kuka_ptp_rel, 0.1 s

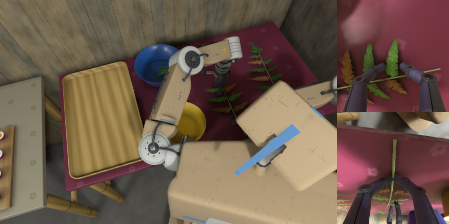R joints 112 -5 -104 118 -68 -17 87, 343 14 17, 34 24 -91, -57 82 0, 0, tips 0 -8 145, 0 8 146. L joints 114 -1 -123 63 -68 33 -10, 487 128 22, -3 -1 -100, 96 27 -3, 30, tips 0 23 146, 0 -23 147. Torso joints 329. Base. Camera -167 151 949, 45 17 -88, 25 -97 -6

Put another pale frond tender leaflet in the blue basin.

L: GRIP(19.9)
L: SET_thumb({thumb_x 0.0, thumb_y -2.5, thumb_z 0.0})
L: SET_index({index_x 0.0, index_y 2.8, index_z 0.0})
